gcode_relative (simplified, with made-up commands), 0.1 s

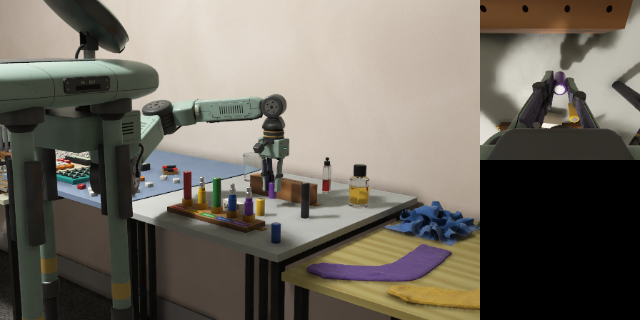R 706 -178 68, 0 0 -100, -9 -100 0, 23. Base. Camera -848 -1199 512, 79 58 -19, 59 -80 0

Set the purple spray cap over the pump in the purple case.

G91 G1 X-19.5 Y-5.3 Z12.3 A0.0 B0.0 C0.0 S1.4
